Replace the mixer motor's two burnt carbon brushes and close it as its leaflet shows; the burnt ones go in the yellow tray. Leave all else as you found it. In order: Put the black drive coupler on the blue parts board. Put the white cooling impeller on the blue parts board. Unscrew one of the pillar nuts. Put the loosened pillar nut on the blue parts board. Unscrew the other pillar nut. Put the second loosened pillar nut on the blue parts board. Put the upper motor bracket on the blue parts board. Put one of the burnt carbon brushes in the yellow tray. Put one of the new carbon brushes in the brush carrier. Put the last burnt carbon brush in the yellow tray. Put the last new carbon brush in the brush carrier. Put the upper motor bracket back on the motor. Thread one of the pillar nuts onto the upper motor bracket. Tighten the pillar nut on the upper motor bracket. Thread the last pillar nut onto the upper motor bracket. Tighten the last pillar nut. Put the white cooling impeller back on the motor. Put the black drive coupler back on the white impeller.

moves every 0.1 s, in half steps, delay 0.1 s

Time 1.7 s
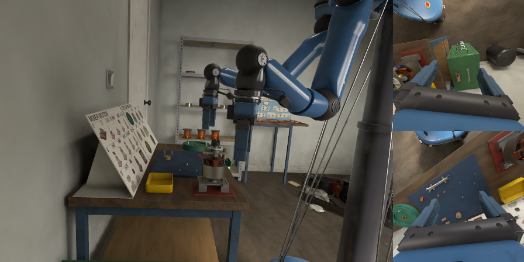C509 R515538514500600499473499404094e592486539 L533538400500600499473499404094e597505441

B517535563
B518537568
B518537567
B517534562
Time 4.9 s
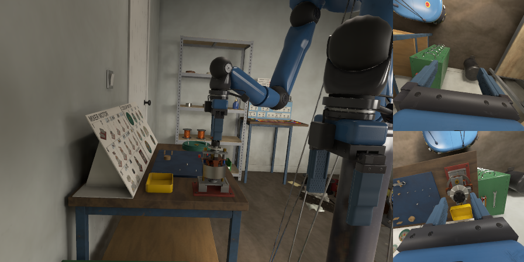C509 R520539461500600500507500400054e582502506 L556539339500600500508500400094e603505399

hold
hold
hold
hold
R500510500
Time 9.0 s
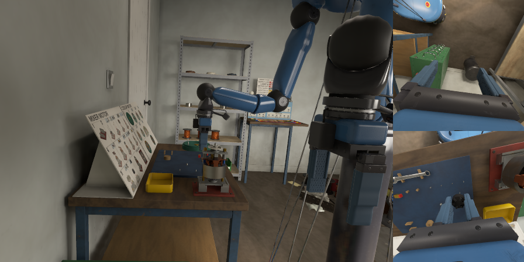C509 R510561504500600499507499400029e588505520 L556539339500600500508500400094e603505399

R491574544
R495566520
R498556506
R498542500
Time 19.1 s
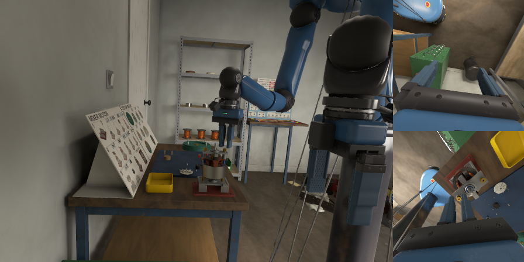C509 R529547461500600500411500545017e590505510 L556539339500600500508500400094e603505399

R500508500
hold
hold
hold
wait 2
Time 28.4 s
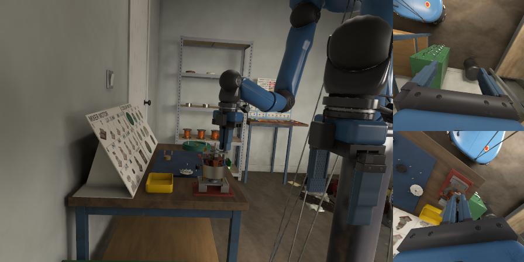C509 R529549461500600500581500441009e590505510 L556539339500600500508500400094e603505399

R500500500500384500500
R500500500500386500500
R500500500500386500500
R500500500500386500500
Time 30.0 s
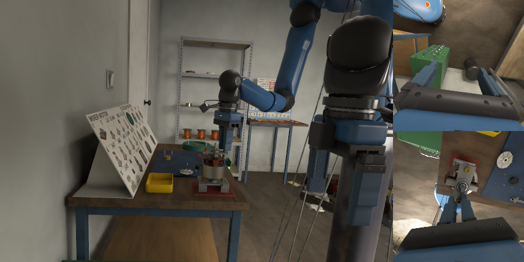C509 R528549461500600500452500588017e590505510 L556539339500600500508500400094e603505399

hold
R502498500500548500500
R502500500500596500500
R500500500500612500500
R500500500500614500500
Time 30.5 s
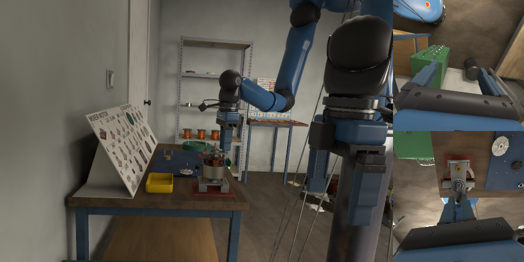C509 R529548461500600500486500599017e590505510 L556539339500600500508500400094e603505399

R500500500500614500500
R500500500500614500500
R500500500500616500500
R500498500500614500500
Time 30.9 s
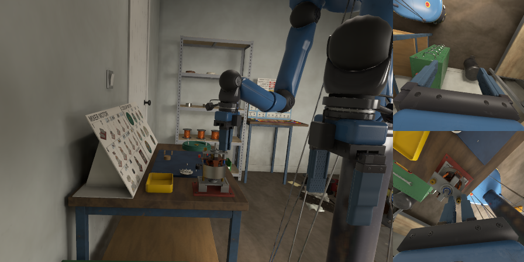C509 R529549461500600500567500575017e590505510 L556539339500600500508500400094e603505399

R500498500500614500500
R500500500500614500500
R500500500500614500500
R500500500500614500500
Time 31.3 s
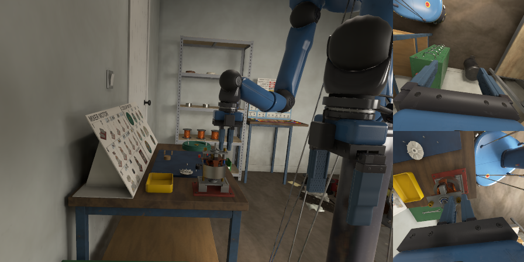C509 R529549461500600500600500497017e590505510 L556539339500600500508500400094e603505399

R500500502500614500500
R502498502500616500500
R502498500498614500500
R500500500498614500500
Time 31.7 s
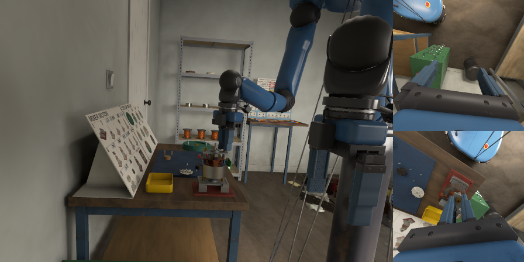C509 R529548461500600500562501421017e590505510 L556539339500600500508500400094e603505399

R500500500500614500500
R500500500500614500500
R500500500500616500500
R500500500500616500500
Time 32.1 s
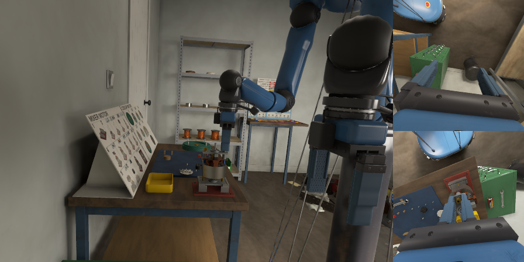C509 R529548461500600500480500402017e590505510 L556539339500600500508500400094e603505399

R500498500498614500500
R500498500498614500500
R500500500500614500500
R500500500500606500483
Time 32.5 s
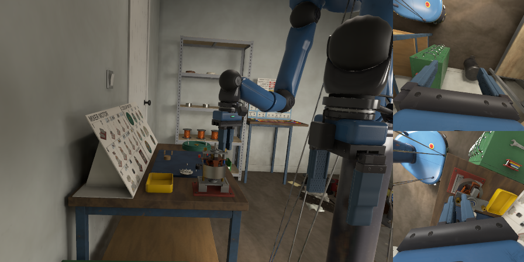C509 R529548461500600500412500453017e590505510 L556539339500600500508500400094e603505399

R500500500500566500500
hold
R502498500500504500500
R500498500
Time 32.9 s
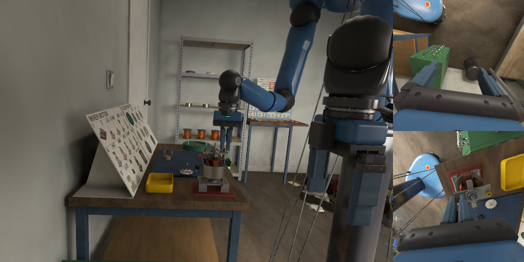C509 R529549461500600500400500502009e590505510 L556539339500600500508500400094e603505399

hold
R500498500500490500500
R500498500500450500500
R500498500500408500500
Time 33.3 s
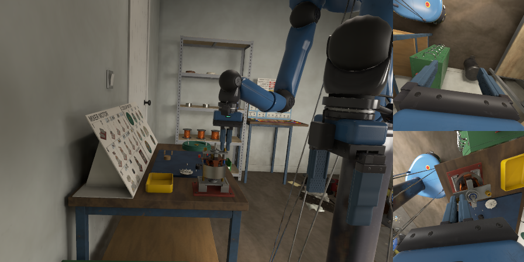C509 R529549461500600500400500500009e590505510 L556539339500600500508500400094e603505399

R500498500500390500500
R500498500500386500500
R500498500500386500500
R500498500500386500500
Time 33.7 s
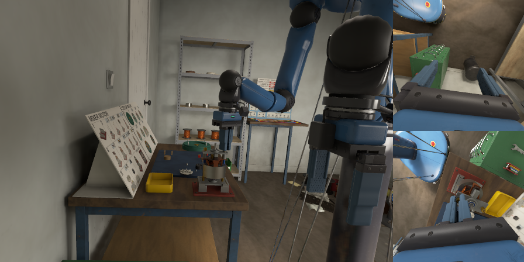C509 R529549461500600500428500430009e590505510 L556539339500600500508500400094e603505399

R500500500500386500500
R500500500500386500500
R500500500500386500500
R500500500500384500500
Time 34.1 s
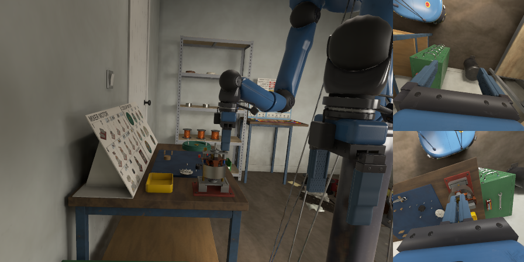C509 R529549461500600500507500400009e590505510 L556539339500600500508500400094e603505399

R500500500500386500500
R500500500500386500500
R500500500500386500500
R500500500500386500500
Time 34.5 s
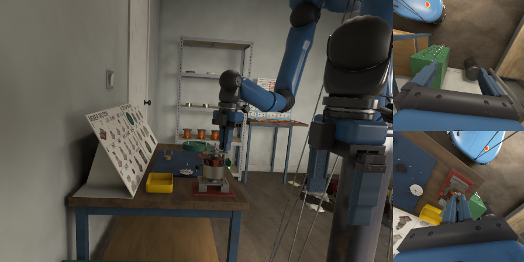C509 R529549461500600500581500441009e590505510 L556539339500600500508500400094e603505399

R500500500500386500500
R500500500500386500500
R500500500500384500500
R500500500500386500500
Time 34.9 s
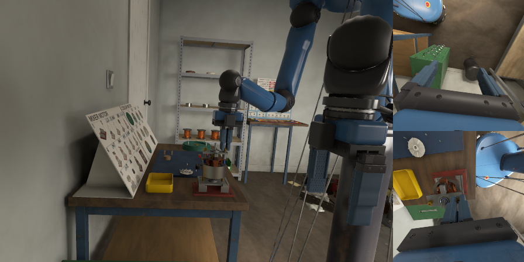C509 R529549461500600500597500524009e590505510 L556539339500600500508500400094e603505399

R500500500500386500500
R500500500500386500500
R500500500500386500500
R500500500500386500500
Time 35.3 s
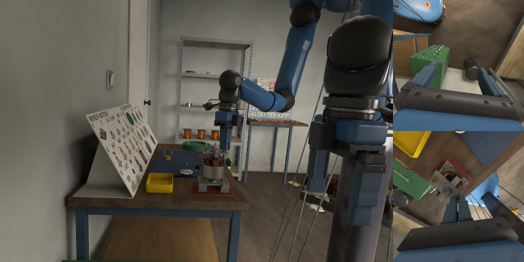C509 R529548461500600500544500590009e590505510 L556539339500600500508500400094e603505399

R500500500500384500500
R500500500500392500510
R500500500500434500508
R500500500500478500500
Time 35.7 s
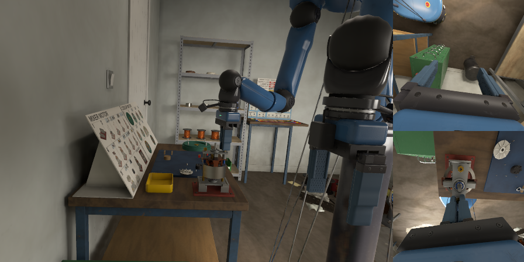C509 R529548461500600500461500592009e590505510 L556539339500600500508500400094e603505399

hold
hold
hold
hold
hold
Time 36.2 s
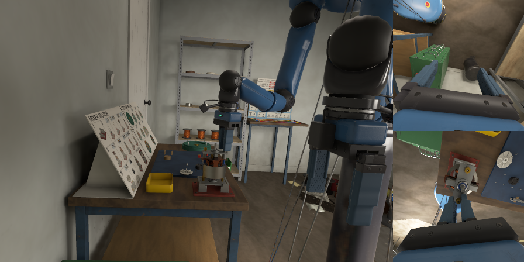C509 R529549461500600500452500588017e590505510 L556539339500600500508500400094e603505399

R500500500500548500500
R500500500500596500500
R502498500500614500500
R502498500500614500500
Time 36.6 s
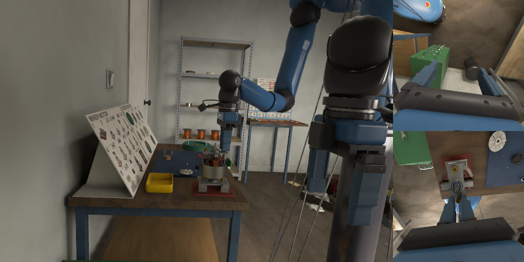C509 R528549461500600500497500600017e590505510 L556539339500600500508500400094e603505399

R500500500500614500500
R500500500500614500500
R500500500500614500500
R500500500500614500500
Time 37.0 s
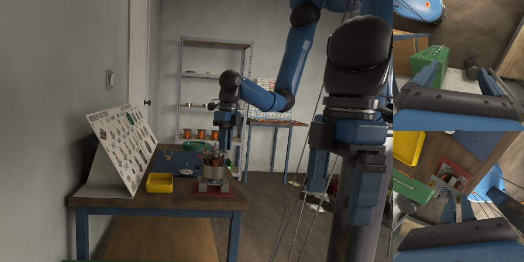C509 R529548461500600500575500567017e590505510 L556539339500600500508500400094e603505399

R500500502500614500500
R500500502500614500500
R500500500500614500500
R502500500500616500500
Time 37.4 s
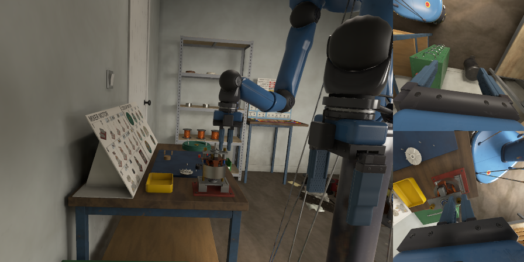C509 R528549461500600500599500486017e590505510 L556539339500600500508500400094e603505399

R502498500500614500500
R500498500500614500500
R500500500500614500500
R500500500498614500500
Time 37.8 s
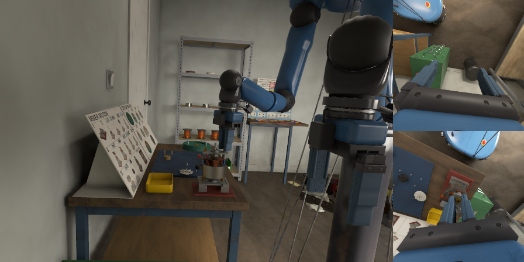C509 R529548461500600500553501415017e590505510 L556539339500600500508500400094e603505399

R500500500498614500500
R500500500500614500500
R500500500500616500500
R500498500500614500500
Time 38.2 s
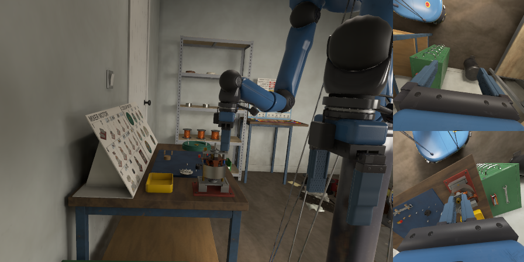C509 R529549461500600500469500405017e590505510 L556539339500600500508500400094e603505399

R500498500500614500500
R500500500498614500500
R500500500498614500500
R500500502500606500483
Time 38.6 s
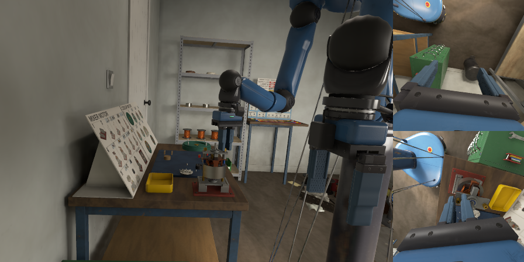C509 R529549461500600500407500463017e590505510 L556539339500600500508500400094e603505399

R500498500500566500500
R502498500500524500500
hold
R500500500
